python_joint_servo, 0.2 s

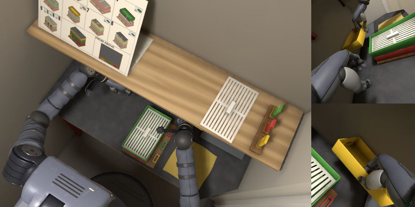R joints 21 21 -33 104 12 -61 23, 581 -103 864, 24 7 -97, 93 28 25, 0, tips 16 42 124, 18 56 126, 4 52 125, -12 47 121, -28 51 109. L joints 26 33 -18 92 76 -77 -52, 536 194 883, 6 -16 -98, -34 92 -17, 34, tips 15 -22 125, 21 -71 125, 4 -71 125, -12 -72 121, -27 -73 110. Torso joints 724. Base. Camera 160 -166 2115, 31 16 -94, 51 -86 3
right.servo_j([0.375, 0.373, -0.574, 1.815, 0.209, -1.062, 0.402])
right.gripper.move(0.000)
right.move_thumb(0.016, 0.042, 0.124)
right.move_index(0.018, 0.056, 0.126)
right.move_middle(0.004, 0.052, 0.125)
right.move_ring(-0.012, 0.047, 0.121)
right.move_little(-0.028, 0.051, 0.109)
left.servo_j([0.456, 0.584, -0.314, 1.601, 1.330, -1.344, -0.903])
left.gripper.move(0.034)
left.move_thumb(0.015, -0.022, 0.125)
left.move_index(0.021, -0.071, 0.125)
left.move_middle(0.004, -0.071, 0.125)
left.move_ring(-0.012, -0.072, 0.121)
left.move_little(-0.027, -0.073, 0.110)
torso.move(0.724)
base.move(0.000, 0.000, 0.000)

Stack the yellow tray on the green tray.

right.servo_j([0.382, 0.373, -0.572, 1.828, 0.213, -1.081, 0.402])
right.move_thumb(0.015, 0.068, 0.112)
right.move_index(0.020, 0.036, 0.117)
right.move_middle(0.004, 0.044, 0.121)
right.move_ring(-0.012, 0.044, 0.120)
left.move_little(-0.027, -0.074, 0.110)
